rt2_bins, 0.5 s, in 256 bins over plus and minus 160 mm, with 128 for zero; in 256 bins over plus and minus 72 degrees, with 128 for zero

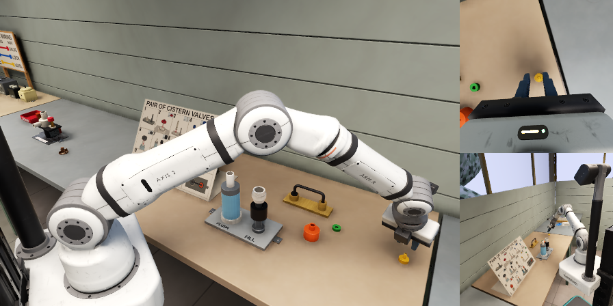R 774 -261 70, 43 13 -89, 27 -96 -1, 26. Base. Camera 97 -591 679, 40 78 -48, 88 -46 -3

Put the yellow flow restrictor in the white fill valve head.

0 131 124 123 128 127 127 195 128 128 128
